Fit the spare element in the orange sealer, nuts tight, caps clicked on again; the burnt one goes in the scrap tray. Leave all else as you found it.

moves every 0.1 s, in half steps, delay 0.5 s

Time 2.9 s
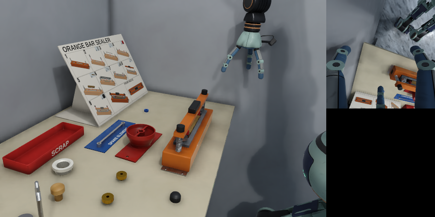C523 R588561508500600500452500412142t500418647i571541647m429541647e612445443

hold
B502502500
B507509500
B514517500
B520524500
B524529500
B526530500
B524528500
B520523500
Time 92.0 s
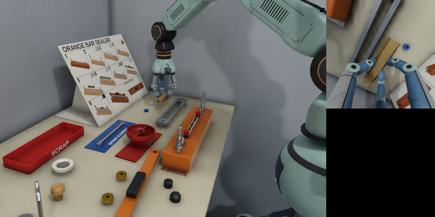C523 R509594515506600497406506533026t500480649i519512647m482512647e554486461

hold
Rt500504498i498497499m502497499
R500500500t500501500i499500500m500500501
Rt500498500i502501500m498501500
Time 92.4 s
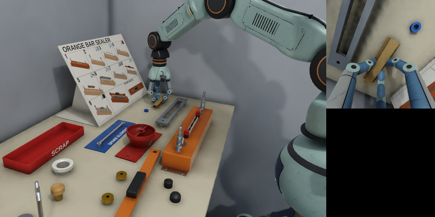C523 R506604524505600497406506534026t500480649i519512647m482512647e552500467

R500498500t500496500i504502500m496502500
R500494500t500488498i510504499m490505499
R500486500m490504500
R500476500t500495498i503501500m496501500
R500472500t500501499m500499500
R500482500i498499500m502498500
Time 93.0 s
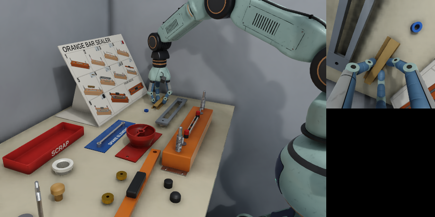C523 R506604524505600498406505534028t500479649i519513647m482513647e552500467

R500494500499500498500
Rt500501500
R500500500
R501496496t500506500i495497500m505497500
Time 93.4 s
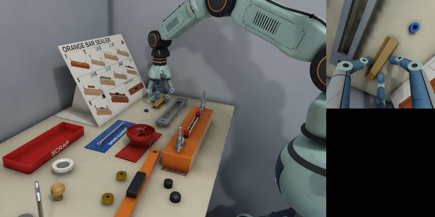C523 R506601524505600498406505534047t500468647i527516647m473516647e552498466

R505484477501496502500i491495500
R509470452501492502500t500506500i495497500m505497500
R514464425500490500500t500506500i495497500m505497500
R518468407500486500500t500503499i497498499m503498499
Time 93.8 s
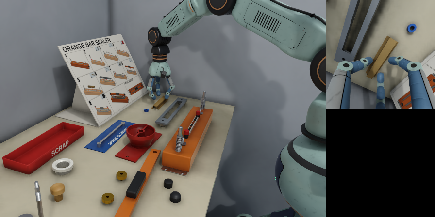C523 R506598524506600498406506534043t500470647i526515647m475515647e552497466

R521472397499484503500t500506498i492495497m508495497
R521474397499484503500t500502499i497498499m503498499
R521476397500484500500t500505499i495497498m506497498
R521478397498484501500t500498501i502502501m498501501
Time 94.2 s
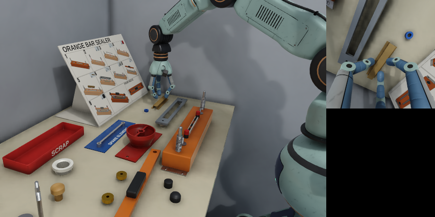C523 R507595519505600499405505531031t500476647i519511647m479512647e553489462

R519480398498484501500t500498501
R521482397498484501500i503502502
R521484397498484501500i502501501
R521484395498484501500
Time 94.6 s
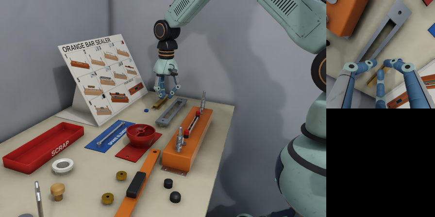C523 R512589497503600500402503520018t500482645i514508645m485508645e557471450

R520486393498484501500
R521488395498484501500
R521490397498484501500
R519494398498482501500
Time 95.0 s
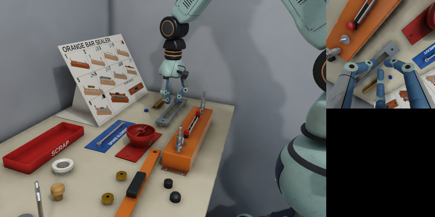C523 R516584475502600500400502507021t500481646i515509646m484509646e562459437

R518500400498484501500
R518508411498486501500
R513524445498492501500
R505540473498496501500
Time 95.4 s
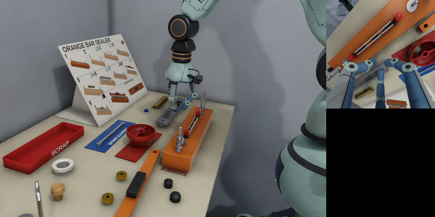C523 R521581451501600501400501495022t500481646i516510647m484509646e568450425

R499542492
R499532498
R500516500
hold
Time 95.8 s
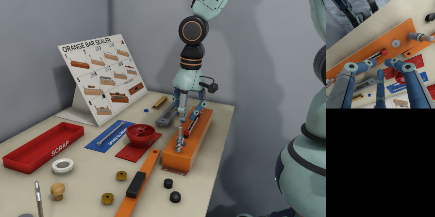C523 R526581430500600501401500483022t500481646i516510647m484509646e572446417

hold
hold
hold
Rt500504500i496497500m503498500
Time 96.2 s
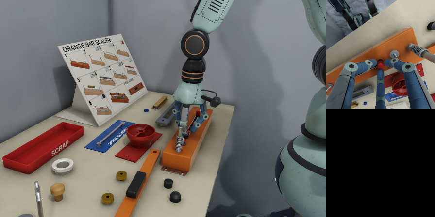C523 R526589427500600500402500481022t500481646i516510647m484509646e566450418

hold
Rt500505500i496497500m504498500
Rt500504500i495497500m504498500
Rt500501500i495498500m504498500
Ri499500500m501500500
Rt500511494i486492491m513493492
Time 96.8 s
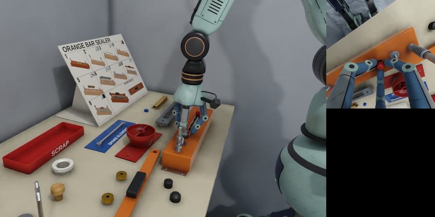C523 R526590426500600500402500481021t500482646i516509647m484509646e566450418

R501502502t500522487i474485479m525486481
Rt500529481i467480469m533481471
Rt500527482i468480471m531481473
hold
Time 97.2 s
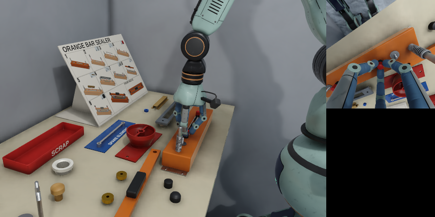C523 R526590426500600500402500481013t500485647i512507648m488507647e566450418

hold
R500496500
R500492500
R500490500t500524485i472480476m528483477
R500492500t500522487i475482479m525484480
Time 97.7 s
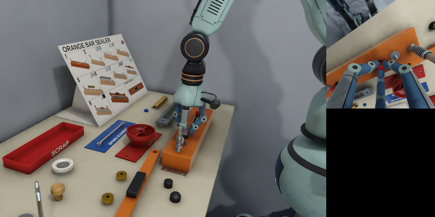C523 R526590427500600500402500481007t500488646i509507645m490506645e565450418

R500494500t500519489i479484483m521486484
R500492500
R500492500
R500490500
R500492500
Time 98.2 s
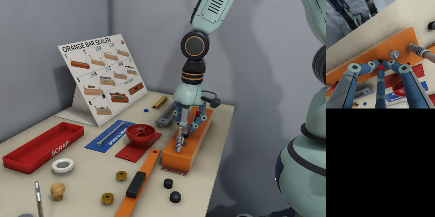C523 R526589427500600500402500481007t500488645i509507645m490506645e566450418

hold
hold
hold
Ri479483483
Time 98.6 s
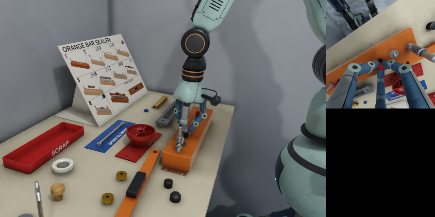C523 R526587427500600500402500481008t500487646i509506646m490506645e568449418

hold
hold
R487490494t500516491i483486487m516488488
R469482485t500513493i486488490m512490492
R442490474t500512494i489489492m510491493
